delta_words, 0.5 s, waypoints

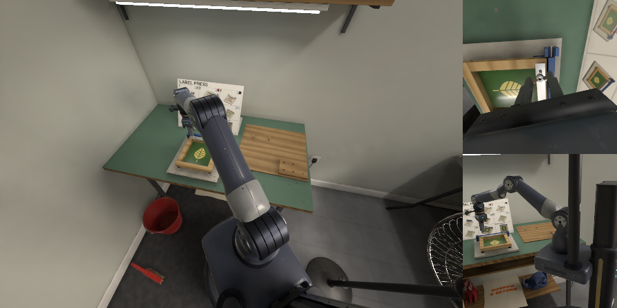R -228 621 655, -1 100 0, -2 0 100, 31. Base. Camera 729, 0 79 62, 100 0 0

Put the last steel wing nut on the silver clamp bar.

R right 1 down 14 away 1 close 31 B500500500
